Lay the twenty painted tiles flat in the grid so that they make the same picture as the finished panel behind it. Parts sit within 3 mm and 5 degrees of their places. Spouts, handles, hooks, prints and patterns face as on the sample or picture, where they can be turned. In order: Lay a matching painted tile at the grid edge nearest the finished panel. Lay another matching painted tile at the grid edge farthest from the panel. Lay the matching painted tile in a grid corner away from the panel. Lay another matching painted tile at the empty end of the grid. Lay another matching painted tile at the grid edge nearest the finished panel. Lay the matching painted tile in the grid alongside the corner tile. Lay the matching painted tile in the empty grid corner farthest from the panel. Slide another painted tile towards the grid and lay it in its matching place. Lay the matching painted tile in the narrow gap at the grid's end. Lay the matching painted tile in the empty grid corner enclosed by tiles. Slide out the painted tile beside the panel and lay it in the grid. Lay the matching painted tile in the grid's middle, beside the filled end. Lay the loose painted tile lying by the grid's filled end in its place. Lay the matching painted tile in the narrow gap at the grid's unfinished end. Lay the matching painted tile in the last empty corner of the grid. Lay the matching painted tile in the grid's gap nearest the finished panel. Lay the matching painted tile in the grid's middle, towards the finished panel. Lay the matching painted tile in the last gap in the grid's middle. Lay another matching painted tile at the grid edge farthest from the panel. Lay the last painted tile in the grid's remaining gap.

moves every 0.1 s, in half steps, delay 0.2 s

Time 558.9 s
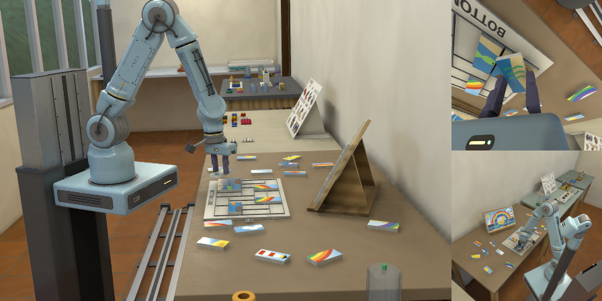C514 R488620650505600495426507567034e451495648

R496500382497460497500
R496500384497460497500
R497500385499460497500
R497504385499460497500
R498508389500462496500
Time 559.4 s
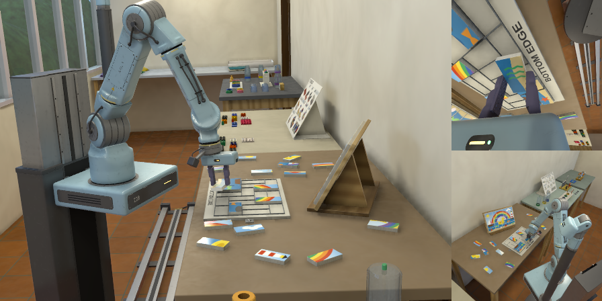C514 R487620614509600496405510530034e443499623

R498512403500468496500
R497516433499478497500
R501514468498488499500
R502510490
hold
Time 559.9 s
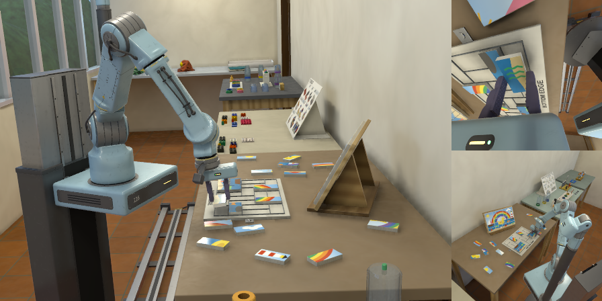C514 R487623590512599499401512503034e432507601

R499502502
hold
hold
R500508500
R500514500
